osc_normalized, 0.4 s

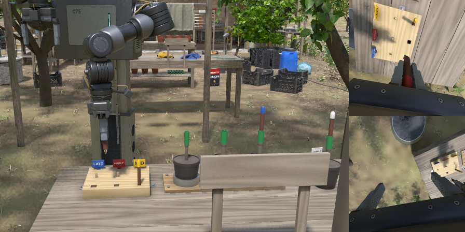R 370 -117 486, 0 0 -100, 0 100 0, 110. L 608 187 208, 1 3 -100, 98 20 1, 17. Base. Camera 1736 555 588, -96 -12 -26, -13 99 0

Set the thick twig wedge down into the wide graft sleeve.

[0.000, 0.000, 0.000, 0.000, 0.000, 0.000, -1.00, -0.180, 0.517, 0.179, -0.013, -0.001, -0.002, 0.75, 0.000, 0.000, 0.000]
